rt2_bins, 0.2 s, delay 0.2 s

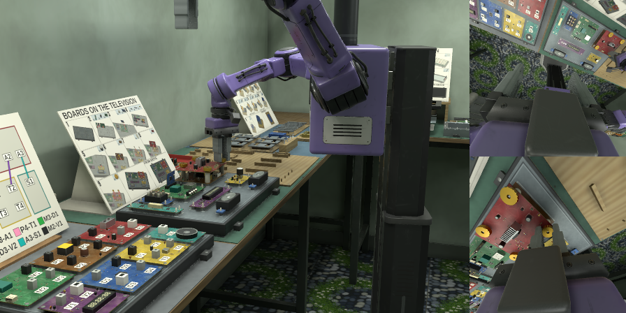R 391 -232 894, 0 0 -100, -70 -72 0, 21. L 407 195 1287, 0 0 -100, 0 -100 0, 94. Base. Camera 133 1513 1275, 12 -97 -21, -99 -13 1

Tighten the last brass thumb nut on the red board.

0 128 128 128 128 128 127 255 128 128 128 128 128 128 0 128 128 128
